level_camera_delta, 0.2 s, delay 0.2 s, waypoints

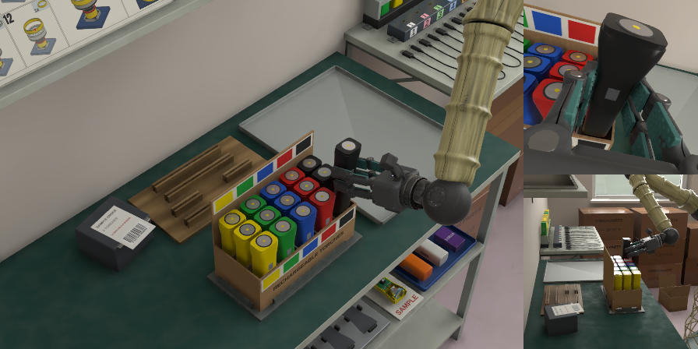R 166 1105 1160, -69 31 65, 70 7 71, 39. Base. Camera 2108, -1 69 72, 100 1 0

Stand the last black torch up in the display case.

R498534503500500499494 B500500500
